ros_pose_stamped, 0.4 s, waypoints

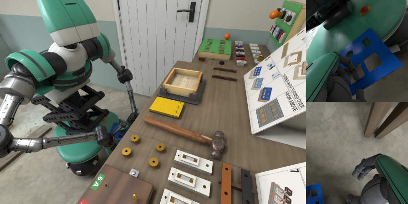R 477 -163 497, -52 51 -68, 69 -21 -69, 38, tips 15 21 125, 24 73 125, 6 73 125, -10 40 66, -21 39 60. L 333 91 262, 0 -2 -100, 95 30 0, 13, tips 18 -23 108, 20 -56 109, 6 -45 62, -10 -43 56, -22 -42 51. Base. Camera 857 -529 1185, -31 72 -62, 92 39 -2
right_pose: {position: {x: 0.4770, y: -0.1628, z: 0.4970}, orientation: {x: -0.773, y: -0.493, z: 0.090, w: 0.388}}
right_gripper: {position: 0.0377}
right_thumb: {thumb_x: 0.0149, thumb_y: 0.0206, thumb_z: 0.1247}
right_index: {index_x: 0.0237, index_y: 0.0732, index_z: 0.1252}
right_middle: {middle_x: 0.0064, middle_y: 0.0733, middle_z: 0.1255}
right_ring: {ring_x: -0.0099, ring_y: 0.0403, ring_z: 0.0662}
right_little: {little_x: -0.0209, little_y: 0.0390, little_z: 0.0597}
left_pose: {position: {x: 0.3330, y: 0.0905, z: 0.2616}, orientation: {x: 0.591, y: 0.807, z: -0.007, w: 0.006}}
left_gripper: {position: 0.0125}
left_thumb: {thumb_x: 0.0177, thumb_y: -0.0231, thumb_z: 0.1077}
left_index: {index_x: 0.0201, index_y: -0.0561, index_z: 0.1091}
left_middle: {middle_x: 0.0065, middle_y: -0.0451, middle_z: 0.0623}
left_ring: {ring_x: -0.0097, ring_y: -0.0425, ring_z: 0.0559}
left_little: {little_x: -0.0221, little_y: -0.0416, little_z: 0.0508}
base: {forward: 0.0000, left: 0.0000, turn_left: 0.000}

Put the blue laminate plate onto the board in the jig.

right_pose: {position: {x: 0.4222, y: -0.0953, z: 0.3957}, orientation: {x: -0.755, y: -0.335, z: 0.122, w: 0.550}}
right_gripper: {position: 0.0380}
right_thumb: {thumb_x: 0.0150, thumb_y: 0.0208, thumb_z: 0.1248}
right_middle: {middle_x: 0.0064, middle_y: 0.0741, middle_z: 0.1258}
right_ring: {ring_x: -0.0099, ring_y: 0.0403, ring_z: 0.0668}
right_little: {little_x: -0.0206, little_y: 0.0390, little_z: 0.0597}
left_pose: {position: {x: 0.3330, y: 0.0906, z: 0.2618}, orientation: {x: 0.591, y: 0.807, z: -0.007, w: 0.005}}
left_gripper: {position: 0.0000}
left_thumb: {thumb_x: 0.0176, thumb_y: -0.0262, thumb_z: 0.1056}
left_index: {index_x: 0.0207, index_y: -0.0472, index_z: 0.1033}
left_middle: {middle_x: 0.0065, middle_y: -0.0451, middle_z: 0.0622}
left_ring: {ring_x: -0.0099, ring_y: -0.0419, ring_z: 0.0564}
left_little: {little_x: -0.0216, little_y: -0.0416, little_z: 0.0515}
base: {forward: -0.0002, left: 0.0000, turn_left: 0.000}
